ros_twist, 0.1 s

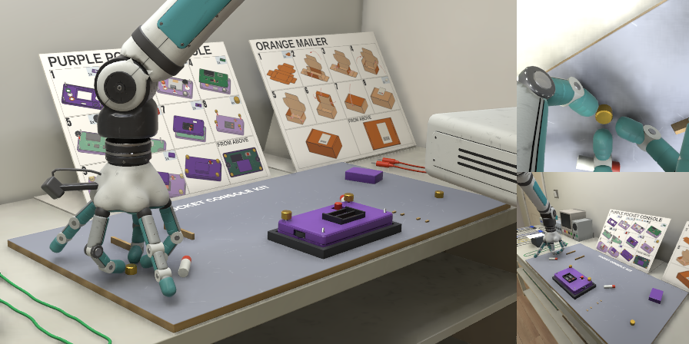R 381 524 20, 0 0 -100, 39 -92 0, 24, tips 0 -21 132, 113 -37 129, 12 16 132, -12 16 132, -109 -35 132. Base. Camera -617 859 424, 86 -45 -25, -46 -89 2

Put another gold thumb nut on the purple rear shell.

twist: {linear: {x: 0.001, y: -0.002, z: -0.029}, angular: {x: 0.00, y: 0.00, z: 0.00}}
gripper: {position: 0.024}
thumb: {thumb_x: 0.000, thumb_y: 0.000, thumb_z: 0.000}
index: {index_x: 0.000, index_y: 0.000, index_z: 0.000}
middle: {middle_x: 0.000, middle_y: 0.000, middle_z: 0.000}
ring: {ring_x: 0.000, ring_y: 0.000, ring_z: 0.000}
little: {little_x: 0.000, little_y: 0.000, little_z: 0.000}
cmd_vel: {linear: {x: 0.000, y: 0.000}, angular: {z: 0.00}}
